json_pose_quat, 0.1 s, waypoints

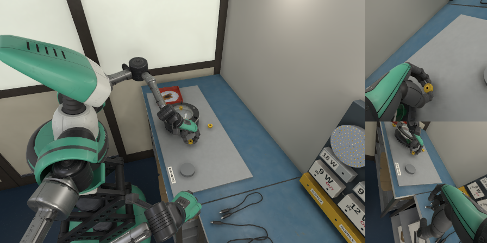R 362 -381 955, 1 0 -100, 71 70 1, 30, tips 16 16 107, 16 78 107, 6 43 74, -10 40 66, -21 39 60. L 515 16 835, 0 1 -100, -100 1 0, 18, tips 16 -31 124, 24 -64 125, 6 -64 125, -10 -40 62, -21 -40 56. Base. Camera 296 -664 1605, 19 72 -67, 96 -27 -1
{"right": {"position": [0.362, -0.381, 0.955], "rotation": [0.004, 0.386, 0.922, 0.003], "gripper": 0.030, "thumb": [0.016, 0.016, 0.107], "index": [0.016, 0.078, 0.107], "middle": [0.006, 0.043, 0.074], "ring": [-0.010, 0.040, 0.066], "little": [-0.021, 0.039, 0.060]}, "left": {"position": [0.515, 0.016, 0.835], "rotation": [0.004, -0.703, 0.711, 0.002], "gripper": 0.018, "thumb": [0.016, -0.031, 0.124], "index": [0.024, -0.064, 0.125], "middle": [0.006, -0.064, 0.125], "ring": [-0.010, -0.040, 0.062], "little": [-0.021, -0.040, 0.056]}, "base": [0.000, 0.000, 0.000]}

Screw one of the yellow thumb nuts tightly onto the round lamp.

{"right": {"position": [0.363, -0.380, 0.955], "gripper": 0.031, "thumb": [0.016, 0.015, 0.108], "index": [0.016, 0.079, 0.109], "middle": [0.006, 0.044, 0.073]}, "left": {"position": [0.515, 0.015, 0.896], "gripper": 0.004, "thumb": [0.016, -0.043, 0.120], "index": [0.023, -0.058, 0.123], "middle": [0.006, -0.058, 0.123], "ring": [-0.010, -0.040, 0.059], "little": [-0.021, -0.041, 0.053]}}
